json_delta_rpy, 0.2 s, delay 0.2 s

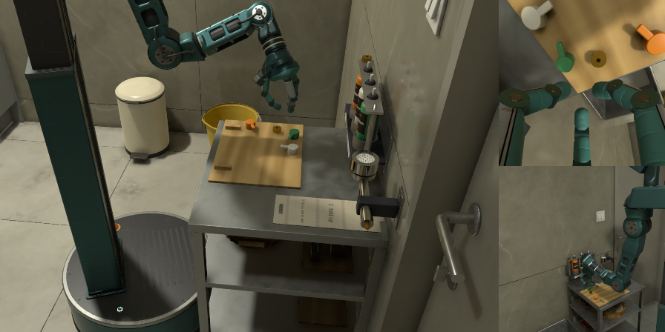R 464 -134 95, 19 -6 -98, -11 99 -8, 30, tips 0 -23 152, 20 11 152, -20 12 153. Base. Camera 53 -1251 773, 21 77 -60, 97 -26 1

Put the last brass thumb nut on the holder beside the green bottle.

{"arm": {"position": {"x": -3.4, "y": -0.1, "z": -3.6}, "rotation": {"roll": 0.4, "pitch": 0.5, "yaw": 0.0}}}
